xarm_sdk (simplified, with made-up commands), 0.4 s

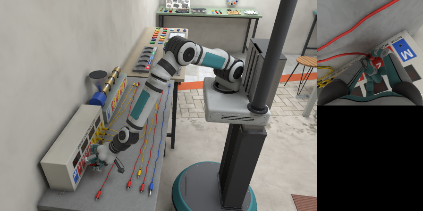R 665 391 42, 68 4 -73, 73 5 68, 38, tips 0 28 100, 14 -2 146, 16 22 107, -16 21 108, -10 1 141. Base. Camera 290 1096 872, 9 -82 -56, -99 -11 0
arm.set_servo_cartesian([665.2, 391.0, 41.8, 136.8, 0.1, 93.7])
arm.set_gripper_position(207)
arm.move_thumb(0.0, 27.9, 99.7)
arm.move_index(14.4, -2.4, 146.4)
arm.move_middle(15.8, 21.7, 107.5)
arm.move_ring(-16.2, 21.4, 107.8)
arm.move_little(-9.6, 1.5, 141.3)
base.move(0.0, 0.0, 0.0)

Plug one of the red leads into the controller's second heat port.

arm.set_servo_cartesian([683.9, 391.0, 45.4, 136.8, 0.1, 93.6])
arm.move_thumb(0.0, 27.8, 100.2)
arm.move_index(-4.7, 1.2, 135.3)
arm.move_middle(16.0, 21.4, 107.8)
arm.move_ring(-16.3, 21.5, 107.9)
arm.move_little(5.5, -0.8, 132.2)
base.move(0.0, -0.1, 0.0)
